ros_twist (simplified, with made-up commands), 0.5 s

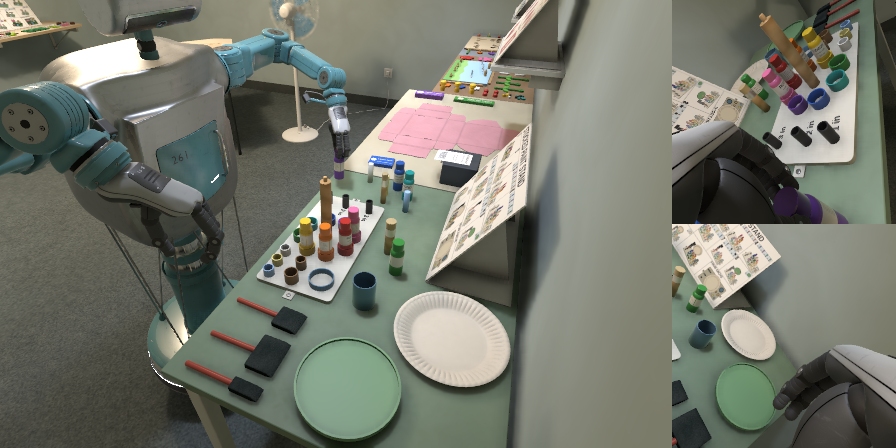R 485 -333 1074, 0 0 -100, 92 38 0, 41, tips 15 19 124, 21 75 126, 4 75 125. L 367 373 879, -1 0 -100, -72 69 1, 21, tips 15 -28 124, 21 -65 125, 4 -64 125. Base. Camera 854 -592 1419, -37 71 -61, 89 45 -1

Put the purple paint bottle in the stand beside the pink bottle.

right_twist: {linear: {x: 0.000, y: 0.000, z: 0.000}, angular: {x: 0.00, y: 0.00, z: 0.00}}
right_gripper: {position: 0.041}
right_thumb: {thumb_x: 0.000, thumb_y: 0.000, thumb_z: 0.000}
right_index: {index_x: 0.000, index_y: 0.000, index_z: 0.000}
right_middle: {middle_x: 0.000, middle_y: 0.000, middle_z: 0.000}
left_twist: {linear: {x: 0.090, y: -0.056, z: 0.132}, angular: {x: 0.01, y: -0.01, z: 0.62}}
left_gripper: {position: 0.006}
left_thumb: {thumb_x: 0.001, thumb_y: -0.006, thumb_z: -0.004}
left_index: {index_x: -0.001, index_y: 0.005, index_z: 0.000}
left_middle: {middle_x: 0.000, middle_y: 0.004, middle_z: -0.001}
cmd_vel: {linear: {x: 0.000, y: 0.000}, angular: {z: 0.000}}
